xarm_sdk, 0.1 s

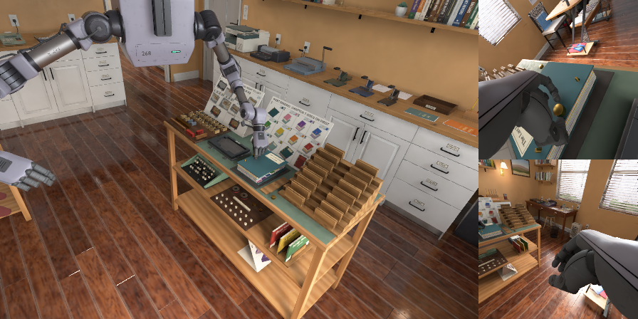R 419 -479 307, -19 49 -85, 81 57 15, 14, tips 15 32 125, 22 62 125, 5 61 126, -11 40 66, -27 37 60. L 267 406 51, -1 0 -100, -93 36 1, 18, tips 15 -24 108, 23 -69 110, 5 -44 66, -12 -41 58, -27 -39 53. Base. Camera 1247 -357 867, -68 46 -56, 51 86 8
right.set_servo_cartesian([419.5, -478.8, 307.2, 170.0, -30.4, 129.9])
right.set_gripper_position(124)
right.move_thumb(14.9, 32.3, 124.6)
right.move_index(21.8, 61.8, 125.4)
right.move_middle(5.0, 61.0, 125.6)
right.move_ring(-11.3, 40.3, 65.5)
right.move_little(-27.0, 37.4, 59.9)
left.set_servo_cartesian([267.4, 406.2, 51.1, 179.5, -0.1, -111.1])
left.set_gripper_position(157)
left.move_thumb(15.3, -23.9, 108.4)
left.move_index(22.9, -69.4, 109.9)
left.move_middle(5.0, -43.8, 65.8)
left.move_ring(-11.6, -41.4, 58.5)
left.move_little(-27.4, -38.9, 52.8)
base.move(0.0, 0.0, 0.0)

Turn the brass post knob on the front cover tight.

right.set_servo_cartesian([419.5, -478.9, 307.0, 170.1, -30.4, 130.0])
right.set_gripper_position(123)
right.move_thumb(14.9, 32.1, 124.7)
right.move_index(21.7, 62.2, 125.7)
right.move_ring(-11.5, 40.3, 65.6)
right.move_little(-27.0, 37.4, 60.0)
left.set_servo_cartesian([267.1, 405.4, 51.1, 180.1, 0.1, -87.6])
left.set_gripper_position(170)
left.move_thumb(14.9, -22.6, 108.5)
left.move_index(22.6, -71.0, 109.8)
left.move_middle(5.0, -43.8, 71.8)
left.move_ring(-11.6, -40.4, 64.5)
left.move_little(-26.7, -37.9, 57.0)
base.move(0.1, 0.1, 0.0)
